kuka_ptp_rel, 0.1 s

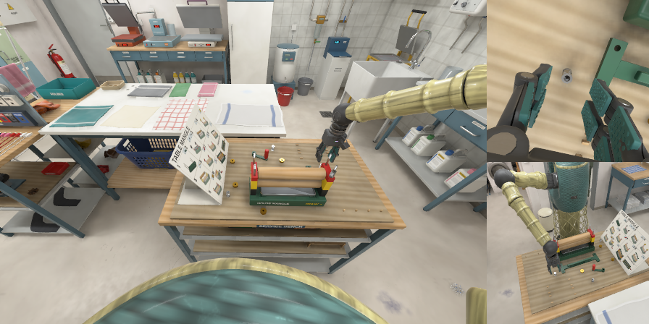R joints 123 31 30 92 -56 -53 26, 812 -272 97, 0 0 -100, -15 99 0, 50. Torso joints 664. Base. Camera 130 14 685, 69 12 -71, 18 -98 0

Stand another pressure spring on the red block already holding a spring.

PTP_REL {A1 -0.58, A2 -0.13, A3 -0.25, A4 -0.07, A5 -0.13, A6 0.65, A7 0.01}
GRIP(42.0)
